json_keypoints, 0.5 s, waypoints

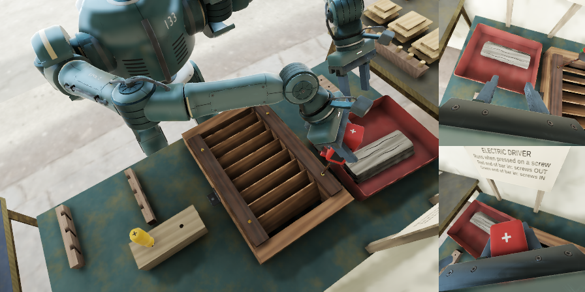R 594 245 241, 58 41 -70, 58 -81 0, 42. L 461 415 189, 57 0 -82, 0 -100 0, 56. Base. Camera 695 -103 743, -46 19 -87, 51 86 -8
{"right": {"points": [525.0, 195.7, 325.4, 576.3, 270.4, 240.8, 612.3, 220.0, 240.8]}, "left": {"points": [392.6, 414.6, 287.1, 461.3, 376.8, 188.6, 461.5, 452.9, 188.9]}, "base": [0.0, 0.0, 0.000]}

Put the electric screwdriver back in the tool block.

{"right": {"points": [523.6, 186.7, 353.9, 577.9, 256.0, 268.3, 607.7, 213.3, 268.5]}, "left": {"points": [393.6, 415.6, 286.8, 462.2, 377.6, 188.3, 462.4, 453.8, 188.6]}, "base": [0.1, -0.4, 0.000]}
